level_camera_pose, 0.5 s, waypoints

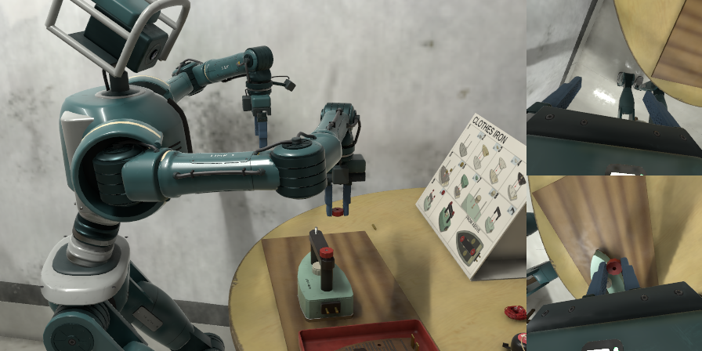R 144 532 1209, 0 100 1, 100 0 2, 25. L -22 459 1538, 0 100 1, 10 1 -99, 110. Base. Camera 1467, -1 35 94, 100 4 0
R536633552500600501600500502025 L494615635500600501510501401110 B500500500

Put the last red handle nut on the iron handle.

R532623548499600501569500572000 L494615634
